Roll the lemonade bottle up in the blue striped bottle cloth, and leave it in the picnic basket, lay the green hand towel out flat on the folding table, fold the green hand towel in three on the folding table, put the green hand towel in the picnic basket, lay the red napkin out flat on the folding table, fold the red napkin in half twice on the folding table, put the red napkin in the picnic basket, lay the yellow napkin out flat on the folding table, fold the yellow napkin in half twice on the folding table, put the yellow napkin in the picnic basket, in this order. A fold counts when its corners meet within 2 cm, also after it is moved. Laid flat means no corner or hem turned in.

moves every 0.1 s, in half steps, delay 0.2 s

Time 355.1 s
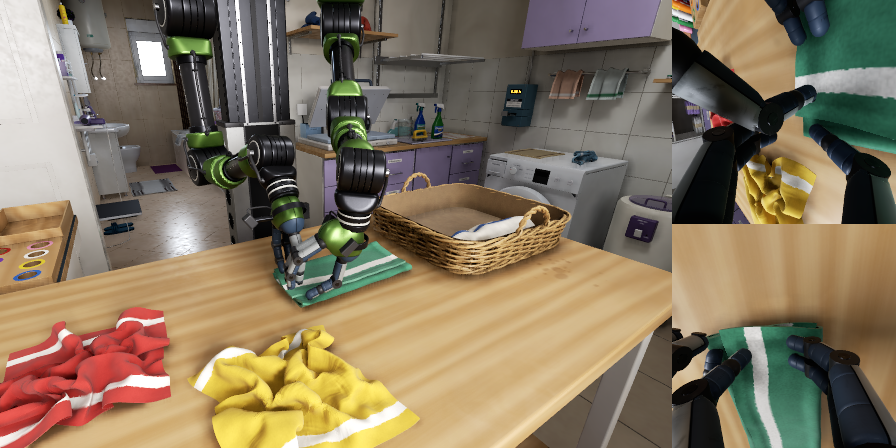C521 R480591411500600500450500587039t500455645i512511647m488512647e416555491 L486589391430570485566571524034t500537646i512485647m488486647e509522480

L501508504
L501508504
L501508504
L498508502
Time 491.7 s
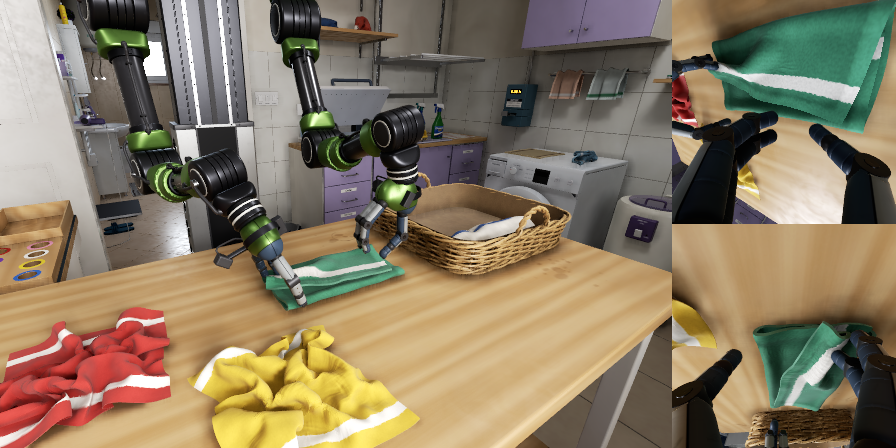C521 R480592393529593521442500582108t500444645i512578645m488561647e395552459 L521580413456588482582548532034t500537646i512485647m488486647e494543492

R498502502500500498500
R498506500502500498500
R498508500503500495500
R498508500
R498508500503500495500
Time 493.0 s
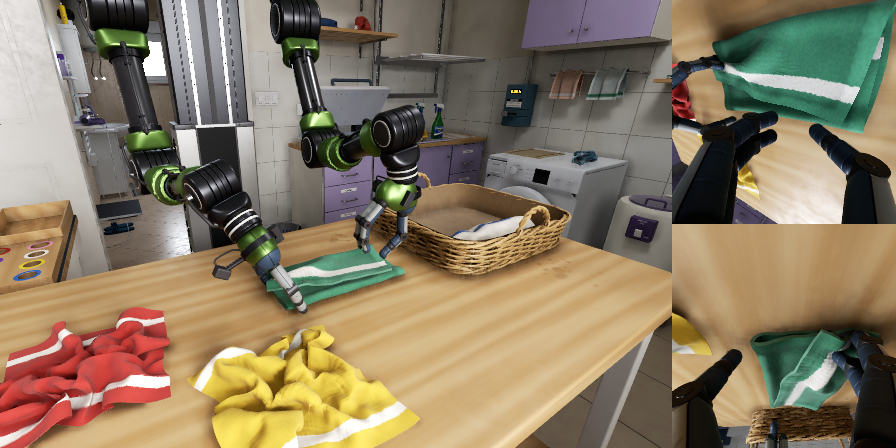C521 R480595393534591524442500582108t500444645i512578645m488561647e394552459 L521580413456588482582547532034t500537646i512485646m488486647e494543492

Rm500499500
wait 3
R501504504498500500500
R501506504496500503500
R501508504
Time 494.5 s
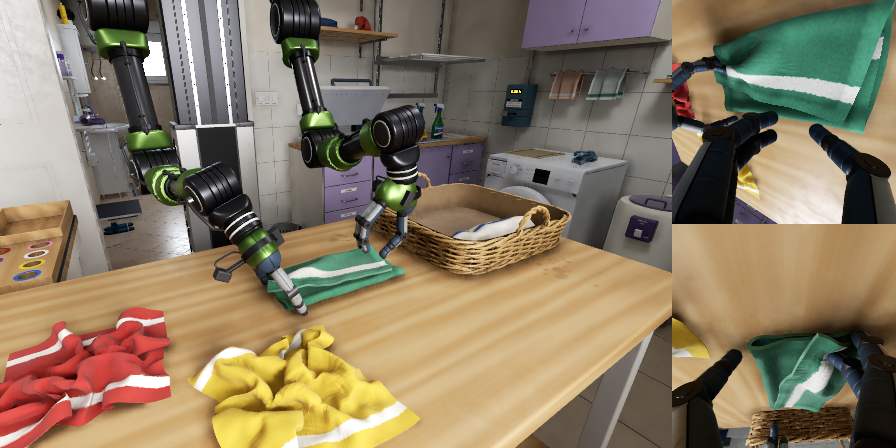C521 R480596394533591525442499582105t500444645i512579645m488554647e394552459 L521580413456588482582547532034t500537646i512485646m488486647e494543492

hold
hold
hold
hold
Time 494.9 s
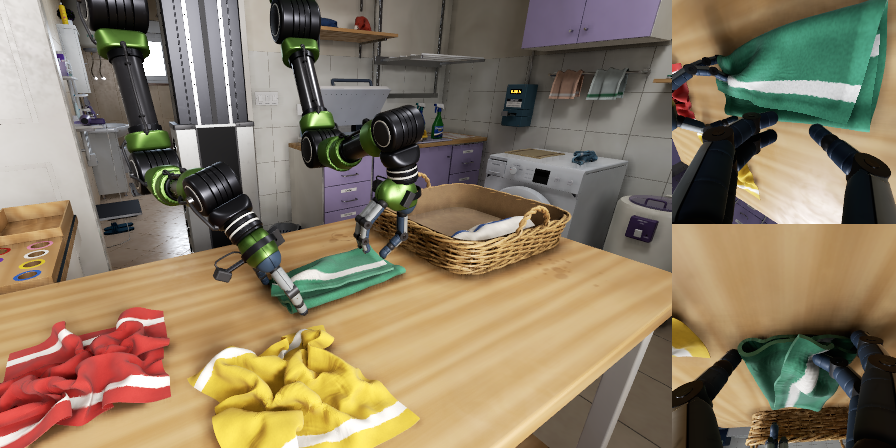C521 R480596394533591524442499582097t500444645i512579645m488539646e394552459 L521580413456588482582548532034t500537646i512485647m488486647e494543492

hold
R500500500
R500496500
R500490500
R500486500
R500480502498500500500
R500476502496502503500
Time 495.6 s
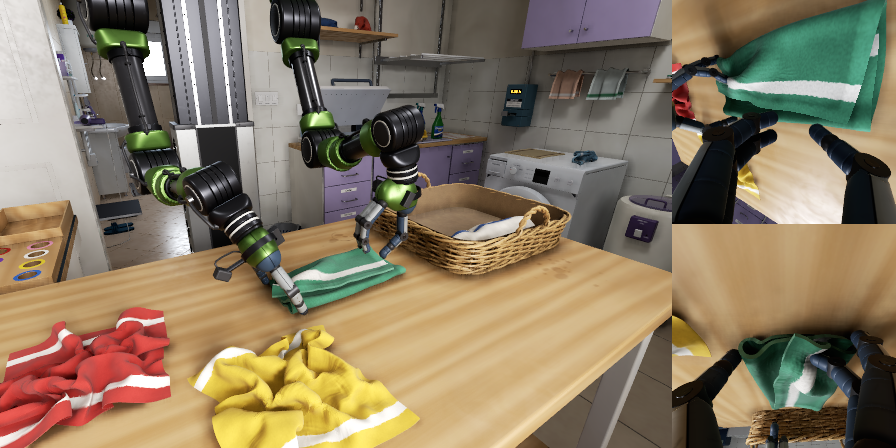C521 R480596393533591524442500582096t500444645i512579645m488536646e394552459 L521580413456588482582547532034t500537646i512485647m488486647e494543492

R503466504491502510500
R507460505488504516500
R511458506483504521500
R514462510482504523500
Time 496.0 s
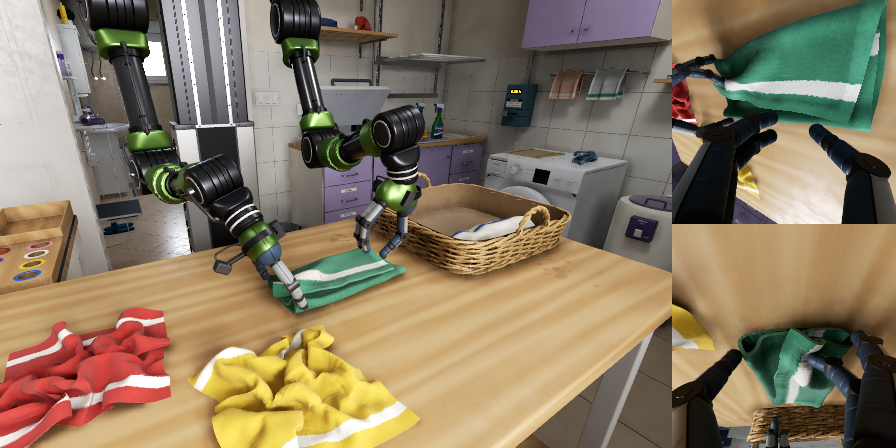C521 R480592393532592522443500582094t500444645i512579645m488533646e395552459 L521580413456588482582547532034t500537646i512485647m488486647e494543492

R512470514480502528500
R508480513486502523500
hold
hold
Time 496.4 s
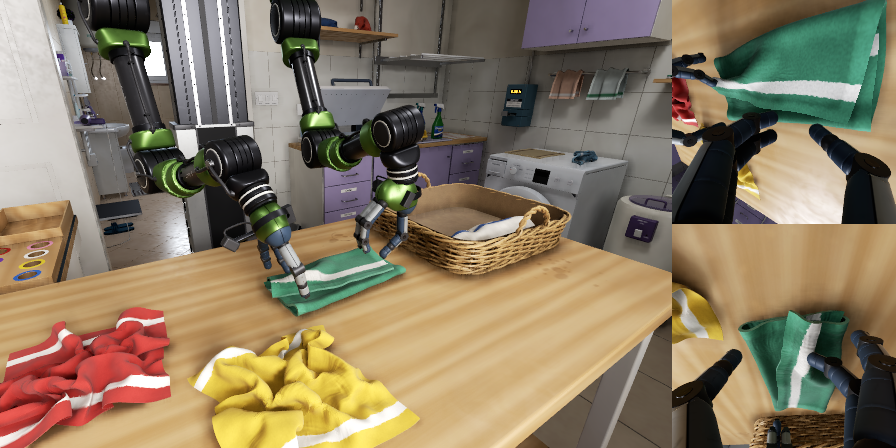C521 R482587394521597513444501583094t500444645i512579645m488533646e398551459 L521580413456588482582547532034t500537646i512485646m488486647e494543492

hold
hold
R501494508495500507500
R505492515488502516500
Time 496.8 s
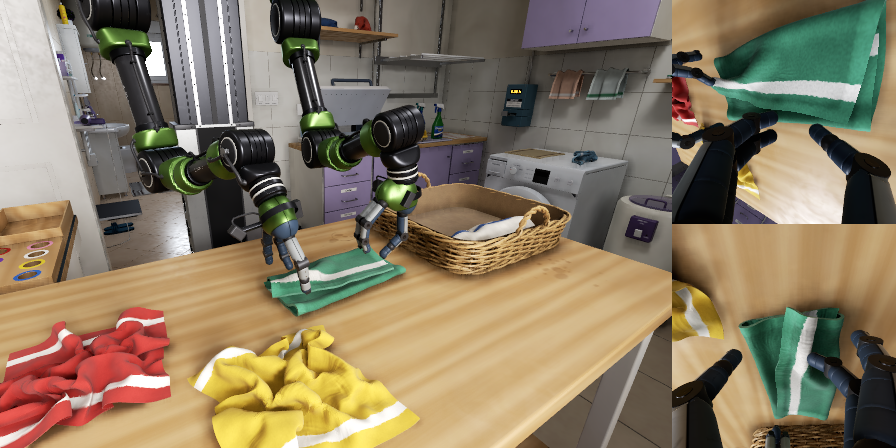C521 R482586395515598509445500583094t500444645i512579645m488533646e400551459 L521580413456588482582548532034t500537646i512485646m488486647e494543492

R508488521486502523500
R508488521484502525500
R505490517
R502494510494500511500
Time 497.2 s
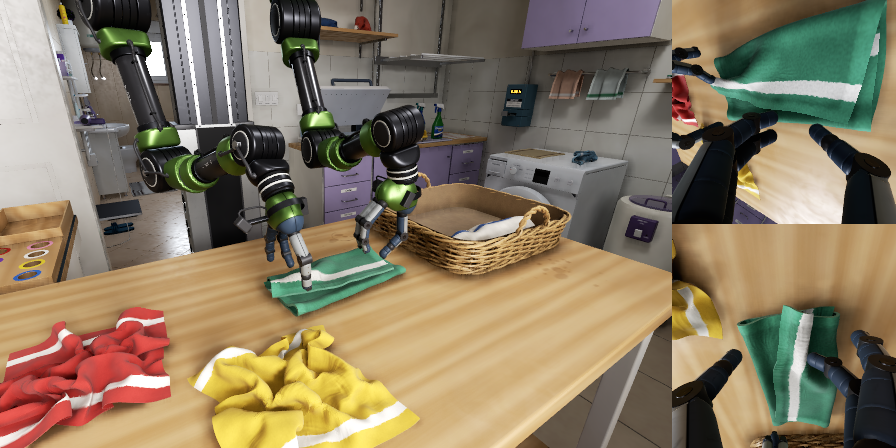C521 R483584397507600504445500584094t500444645i512579645m488533646e402551460 L521580413456588482582547532034t500537646i512485646m488486647e494543492

hold
R498498502498500502500
hold
hold
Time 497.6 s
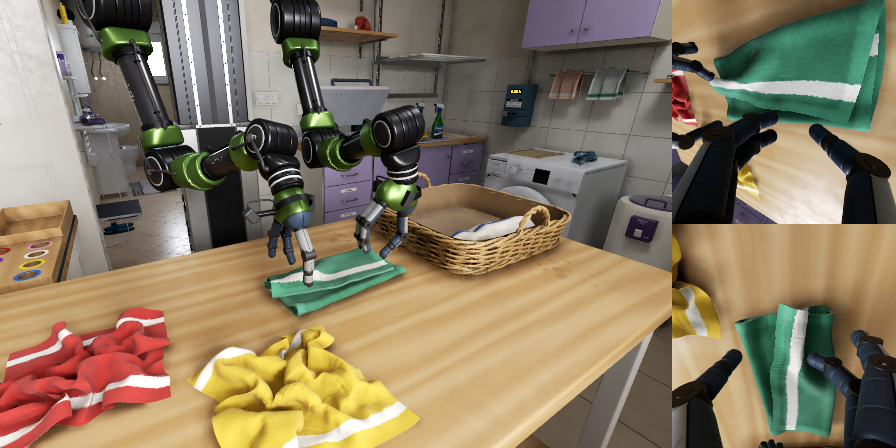C521 R484584398500600500445500584094t500444645i512579645m488533646e404550460 L522580413456588482582548532034t500537646i512485647m488486647e494543492

hold
Rt500510500i500494502m500510500
Rt500528500i500493502m500521500
Rt500524502i500493502
Rt500520501i500493501
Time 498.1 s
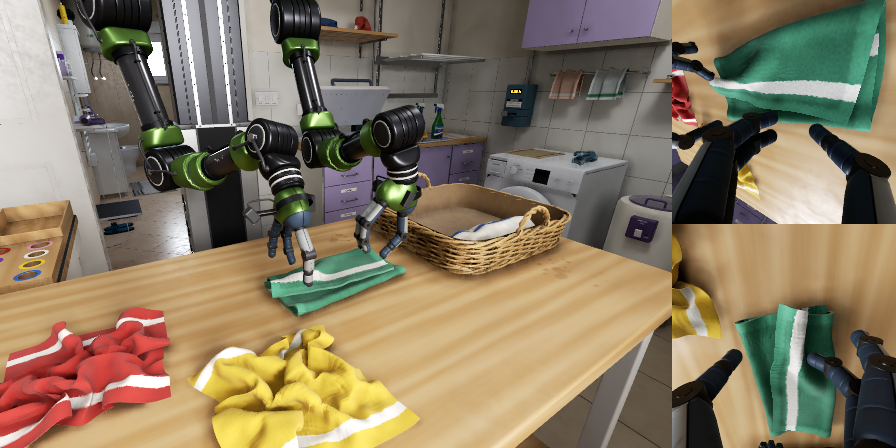C521 R484584398500600500445500584093t500446645i512578645m488534646e404550460 L522580413456588482582548532034t500537646i512485646m488486647e494543492

Rt500519500i500493501
Rt500519498i500493500m500502500
Ri500493500
Rt500507499i500493500
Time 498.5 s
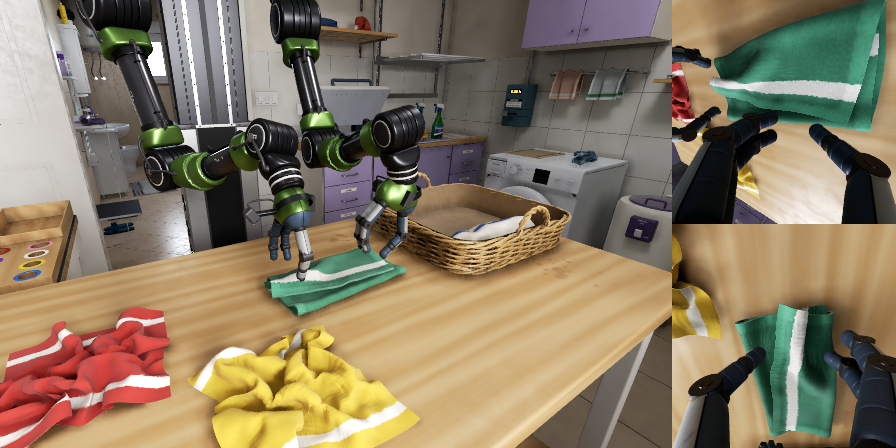C521 R484584398500600500445500584069t500474647i512568647m488553646e404550460 L521580413456588482582548532034t500537646i512485646m488486647e494543492

Ri500492500
Ri500493499
hold
hold
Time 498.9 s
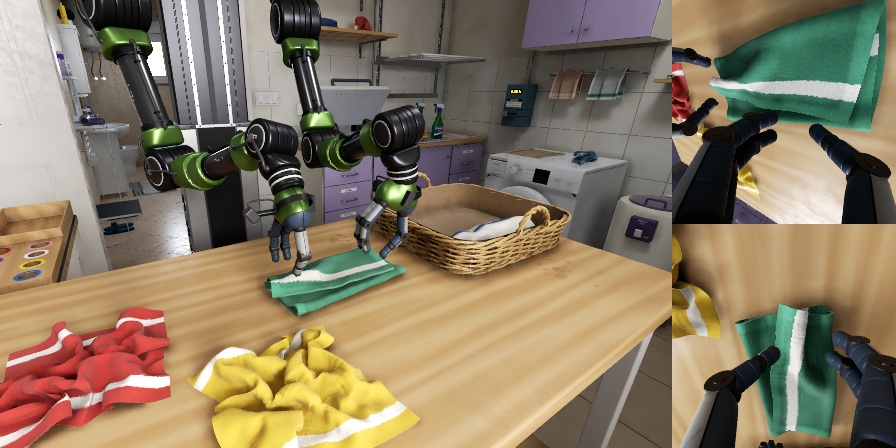C521 R484584398500600500445500584052t500487645i512559647m488554646e404550460 L522580413456588482582548532034t500537646i512485646m488486647e494543492

hold
R493498497504512499500
R489496494510526496500
R484496490512538496500
R482496491513542496500
